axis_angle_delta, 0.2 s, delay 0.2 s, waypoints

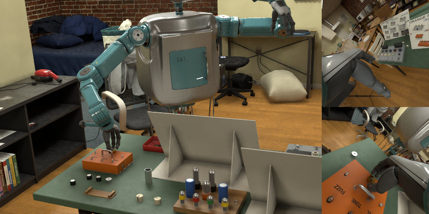R 300 -474 67, 0 0 -100, -72 70 0, 30, tips 15 24 124, 24 69 125, 6 70 125. L 415 315 492, 0 0 -100, -100 0 0, 96, tips 15 12 123, 21 -106 124, 4 -106 125. Base. Camera 1996 -953 807, -88 37 -31, 41 91 -6

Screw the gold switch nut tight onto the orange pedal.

right position: 0.0 -0.1 -0.6; rotation: -0.12 -0.01 0.99 2.7; gripper: 3.0; thumb: 0.0 0.1 0.0; index: 0.0 -0.1 0.0; middle: 0.0 -0.1 0.0
left position: -0.1 0.0 0.0
base: 0.0 0.0 0.0
